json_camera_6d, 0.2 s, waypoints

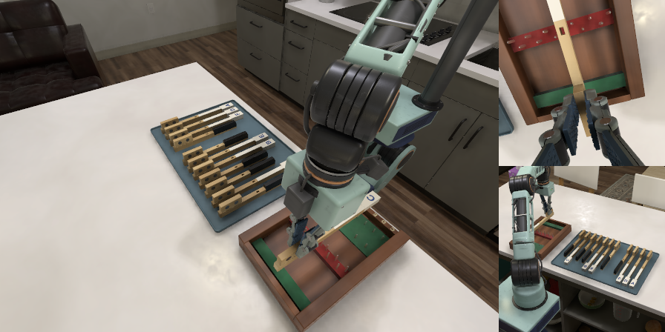R 89 135 454, -6 71 70, 55 60 -58, 11. Base. Camera 562, -1 -69 -72
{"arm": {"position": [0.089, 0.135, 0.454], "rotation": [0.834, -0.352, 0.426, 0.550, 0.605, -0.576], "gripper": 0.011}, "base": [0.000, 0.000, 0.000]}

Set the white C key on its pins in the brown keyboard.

{"arm": {"position": [0.112, 0.162, 0.433], "rotation": [0.833, -0.350, 0.428, 0.551, 0.600, -0.581], "gripper": 0.000}, "base": [0.000, 0.000, 0.000]}
